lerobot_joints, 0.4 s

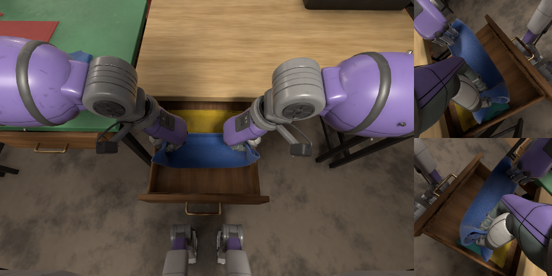R joints 89 50 -88 134 63 -71 -6, 318 -100 850, 5 -34 -94, 3 94 -34, 4, tips 13 34 125, 20 52 125, 3 54 126, -13 47 122. L joints 102 51 -102 134 65 -63 -5, 320 109 850, 5 34 -94, -1 94 34, 4, tips 16 -34 125, 22 -55 127, 4 -53 127, -13 -47 121. Torso joints 427. Base. Head 0 66. Camera 147 0 1286, 41 0 -91, 0 -100 0
{"right_j1.pos": 88.7, "right_j2.pos": 50.3, "right_j3.pos": -87.6, "right_j4.pos": 134.2, "right_j5.pos": 62.7, "right_j6.pos": -71.5, "right_j7.pos": -5.9, "right_grip.pos": 4, "right_thumb_x.pos": 13.1, "right_thumb_y.pos": 34.2, "right_thumb_z.pos": 125.2, "right_index_x.pos": 20.0, "right_index_y.pos": 52.4, "right_index_z.pos": 125.3, "right_middle_x.pos": 3.0, "right_middle_y.pos": 53.8, "right_middle_z.pos": 125.6, "right_ring_x.pos": -12.6, "right_ring_y.pos": 47.3, "right_ring_z.pos": 121.7, "left_j1.pos": 102.2, "left_j2.pos": 51.4, "left_j3.pos": -102.3, "left_j4.pos": 133.9, "left_j5.pos": 65.4, "left_j6.pos": -62.7, "left_j7.pos": -4.7, "left_grip.pos": 5, "left_thumb_x.pos": 15.9, "left_thumb_y.pos": -34.3, "left_thumb_z.pos": 125.1, "left_index_x.pos": 22.2, "left_index_y.pos": -54.6, "left_index_z.pos": 126.6, "left_middle_x.pos": 3.8, "left_middle_y.pos": -52.9, "left_middle_z.pos": 126.8, "left_ring_x.pos": -13.0, "left_ring_y.pos": -47.2, "left_ring_z.pos": 121.4, "t1.pos": 427.5, "forward.pos": 0.0, "left.pos": 0.0, "turn_left.pos": 0.0, "pan.pos": 0.1, "tilt.pos": 65.9}

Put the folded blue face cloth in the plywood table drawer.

{"right_j1.pos": 87.5, "right_j2.pos": 49.5, "right_j3.pos": -88.5, "right_j4.pos": 134.2, "right_j5.pos": 60.8, "right_j6.pos": -72.0, "right_j7.pos": -4.8, "right_grip.pos": 0, "right_thumb_x.pos": 17.7, "right_thumb_y.pos": 60.1, "right_thumb_z.pos": 115.0, "right_index_x.pos": 19.7, "right_index_y.pos": 40.1, "right_index_z.pos": 120.3, "right_middle_x.pos": 4.4, "right_middle_y.pos": 45.9, "right_middle_z.pos": 122.1, "right_ring_x.pos": -12.5, "right_ring_y.pos": 47.0, "right_ring_z.pos": 121.6, "left_j1.pos": 101.0, "left_j2.pos": 50.9, "left_j3.pos": -103.1, "left_j4.pos": 134.2, "left_j5.pos": 63.1, "left_j6.pos": -63.1, "left_j7.pos": -3.6, "left_grip.pos": 0, "left_thumb_x.pos": 16.5, "left_thumb_y.pos": -48.0, "left_thumb_z.pos": 121.2, "left_index_x.pos": 20.4, "left_index_y.pos": -44.3, "left_index_z.pos": 123.2, "left_middle_x.pos": 4.4, "left_middle_y.pos": -45.4, "left_middle_z.pos": 123.4, "left_ring_x.pos": -12.9, "left_ring_y.pos": -47.1, "left_ring_z.pos": 121.3, "t1.pos": 427.5, "forward.pos": 0.0, "left.pos": -0.2, "turn_left.pos": 0.0, "pan.pos": 0.1, "tilt.pos": 65.9}
